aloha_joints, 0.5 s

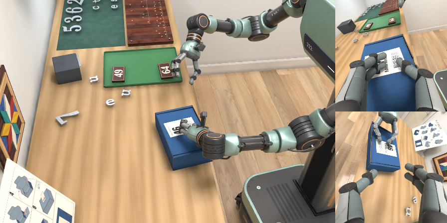R joints 9 37 108 79 -71 -1, 544 -228 996, 45 70 -56, 80 -3 60, 60, tips 0 -39 146, 12 38 147, -12 38 147. L joints 29 -9 68 54 -89 -9, 576 -44 917, 3 -88 -47, -95 12 -28, 20, tips 0 19 145, 12 -18 146, -12 -18 146. Torso joints 727. Base. Camera 924 905 1957, -19 -69 -69, -96 27 0
[0.510, -0.159, 1.193, 0.938, -1.552, -0.161, 0.16, 0.000, 0.019, 0.145, 0.012, -0.018, 0.146, -0.012, -0.018, 0.146, 0.152, 0.648, 1.882, 1.378, -1.247, -0.010, 0.48, 0.000, -0.039, 0.146, 0.012, 0.038, 0.147, -0.012, 0.038, 0.147, 0.727, 0.000, 0.000, 0.000]

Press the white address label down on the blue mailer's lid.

[0.511, -0.151, 1.212, 0.939, -1.570, -0.141, 0.17, 0.000, 0.023, 0.145, 0.012, -0.021, 0.146, -0.012, -0.021, 0.146, 0.154, 0.645, 1.880, 1.376, -1.249, -0.011, 0.48, 0.000, -0.039, 0.146, 0.012, 0.038, 0.147, -0.012, 0.038, 0.147, 0.727, 0.000, 0.000, 0.000]
